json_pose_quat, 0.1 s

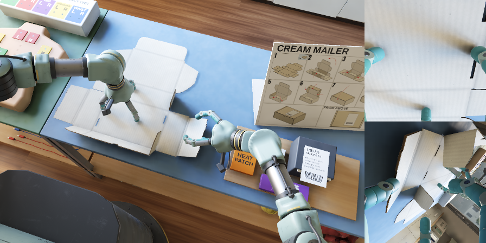R 497 -232 90, 17 78 -60, 13 59 80, 76, tips 0 -48 146, 39 22 146, -39 23 146. L 550 47 15, 0 -1 -100, -46 89 -1, 132, tips 0 77 146, 63 -34 146, -65 -35 146. Base. Camera 166 -278 921, 39 11 -92, 29 -96 1
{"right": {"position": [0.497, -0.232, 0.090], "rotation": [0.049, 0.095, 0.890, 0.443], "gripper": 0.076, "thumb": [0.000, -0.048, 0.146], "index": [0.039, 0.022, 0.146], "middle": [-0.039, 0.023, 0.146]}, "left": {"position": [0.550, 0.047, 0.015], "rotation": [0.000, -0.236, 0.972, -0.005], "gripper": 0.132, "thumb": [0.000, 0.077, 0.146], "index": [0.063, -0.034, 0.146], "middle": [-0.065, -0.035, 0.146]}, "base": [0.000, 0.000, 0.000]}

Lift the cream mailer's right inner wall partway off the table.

{"right": {"position": [0.498, -0.220, 0.101], "rotation": [0.051, 0.092, 0.871, 0.480], "gripper": 0.066, "thumb": [0.000, -0.032, 0.145], "index": [0.039, 0.022, 0.147], "middle": [-0.038, 0.022, 0.147]}, "left": {"position": [0.546, 0.047, -0.001], "rotation": [-0.002, -0.237, 0.971, 0.000], "gripper": 0.116, "thumb": [0.000, 0.072, 0.147], "index": [0.054, -0.032, 0.149], "middle": [-0.056, -0.036, 0.148]}, "base": [0.000, 0.000, 0.001]}
